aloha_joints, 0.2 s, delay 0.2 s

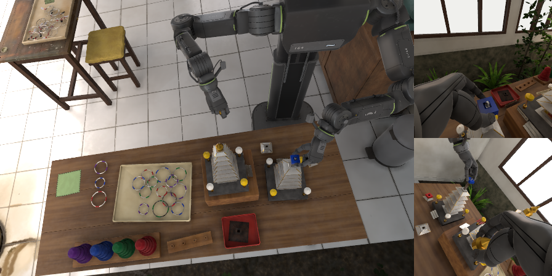R joints 126 107 -110 129 94 -71 -3, 372 -373 1172, 0 0 -100, 89 45 0, 18, tips 12 24 104, 20 53 105, 5 55 105, -9 36 47, -18 35 43. L joints 65 17 -72 98 36 -60 96, 554 -115 1109, 1 -65 -76, -100 -4 2, 15, tips 13 -20 104, 13 -57 105, 6 -37 53, -9 -36 47, -18 -35 43. Torso joints 844. Base. Camera 892 -304 2073, -41 -13 -90, -1 99 -14
[1.142, 0.302, -1.257, 1.703, 0.634, -1.051, 1.671, 0.19, 0.013, -0.020, 0.104, 0.013, -0.057, 0.105, 0.006, -0.037, 0.053, -0.009, -0.036, 0.047, -0.018, -0.035, 0.043, 2.203, 1.869, -1.914, 2.249, 1.633, -1.243, -0.048, 0.22, 0.012, 0.024, 0.104, 0.020, 0.053, 0.105, 0.005, 0.055, 0.105, -0.009, 0.036, 0.047, -0.018, 0.035, 0.043, 0.844, 0.000, 0.000, 0.000]

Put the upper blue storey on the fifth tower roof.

[1.058, 0.302, -1.315, 1.647, 0.537, -0.945, 1.693, 0.00, 0.013, -0.027, 0.103, 0.013, -0.050, 0.104, 0.006, -0.037, 0.053, -0.009, -0.035, 0.048, -0.018, -0.035, 0.043, 2.203, 1.870, -1.915, 2.250, 1.632, -1.243, -0.049, 0.04, 0.013, 0.036, 0.101, 0.019, 0.048, 0.103, 0.005, 0.048, 0.103, -0.009, 0.036, 0.046, -0.018, 0.034, 0.043, 0.844, 0.000, 0.000, 0.000]
